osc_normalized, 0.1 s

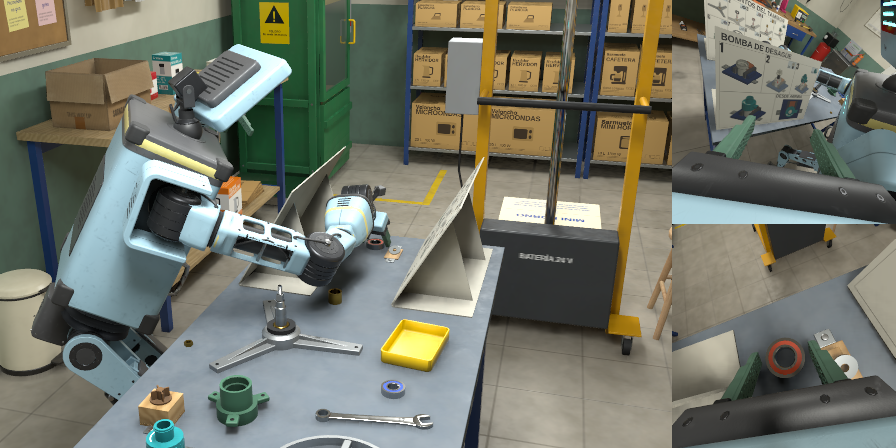R 621 68 21, 39 47 -79, 77 -64 0, 65. L 281 315 301, 28 -85 -45, -86 -43 28, 77. Base. Camera 13 -1861 847, 23 90 -36, 97 -25 0

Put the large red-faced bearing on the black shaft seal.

[-0.003, -0.001, -0.004, 0.000, 0.000, 0.000, -0.19, 0.000, 0.000, 0.000, 0.000, 0.000, 0.000, -0.40, 0.000, 0.000, 0.000]
